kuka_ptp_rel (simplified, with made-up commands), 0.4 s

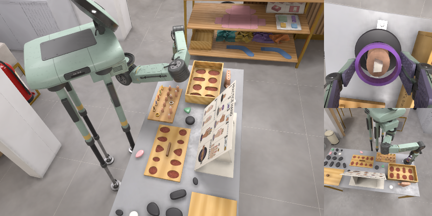R joints 53 107 -79 122 -70 90 9, 613 73 90, 0 0 -100, 87 -49 0, 72. Torso joints 614. Base. Camera 77 -1115 1125, 19 63 -75, 91 -39 -10

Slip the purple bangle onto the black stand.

PTP_REL {A1 -0.39, A2 -2.47, A3 -5.16, A4 1.97, A5 -4.89, A6 -3.35, A7 1.06}
GRIP(66.8)
